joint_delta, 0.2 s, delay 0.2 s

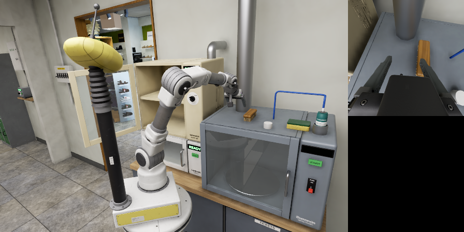R joints -39 -25 -97 101 -7 31 -24, 248 -518 91, 56 -47 -68, -64 -77 0, 70. Torso joints 424. Camera -801 -1 421, 94 -14 -32, -17 -98 -7

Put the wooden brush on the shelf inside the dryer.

R421458406424462492518500
